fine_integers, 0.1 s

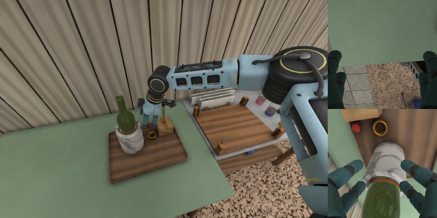R 522 -9 186, 15 27 -95, -99 2 -15, 52, tips 19 -35 131, 19 34 131, -19 35 131, -19 -34 131. L 348 451 339, 0 0 -100, 0 -100 0, 112, tips 19 66 131, 19 -66 131, -19 -66 131, -19 66 131. Base. Head -10 44. Camera 135 -13 616, 71 -13 -70, -18 -98 0
52165,-950,18626,-20017,20041,1238,5240,1895,-3473,13105,1857,3387,13058,-1857,3452,13065,-1857,-3427,13121,34811,45107,33886,31403,2,-19,11170,1857,6608,13105,1857,-6615,13101,-1857,-6615,13101,-1857,6610,13103,0,0,0,-1821,7662

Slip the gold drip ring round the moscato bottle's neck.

53661,-1361,13081,-21185,19307,2014,5267,1894,-3484,13107,1857,3410,13061,-1857,3397,13066,-1857,-3428,13070,34777,45120,33896,31394,4,-14,11170,1857,6608,13105,1857,-6615,13100,-1857,-6614,13101,-1857,6610,13103,7,-1,-2,-1816,7660
